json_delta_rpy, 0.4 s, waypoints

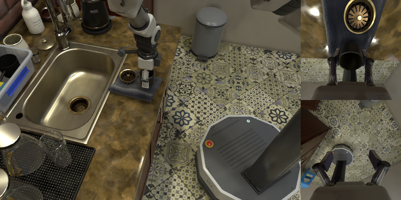R 679 -246 1000, 0 0 -100, 0 -100 0, 96. L 330 473 849, 0 0 -100, 71 -70 0, 52. Camera -226 796 1569, 51 -31 -80, -51 -86 1

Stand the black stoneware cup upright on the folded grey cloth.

{"right": {"position": {"x": 1.5, "y": -1.1, "z": -1.3}, "rotation": {"roll": 0.1, "pitch": 0.0, "yaw": 0.0}}, "left": {"position": {"x": 1.1, "y": -1.1, "z": -18.2}, "rotation": {"roll": 0.0, "pitch": 0.1, "yaw": -0.1}, "grip": 0.44}}
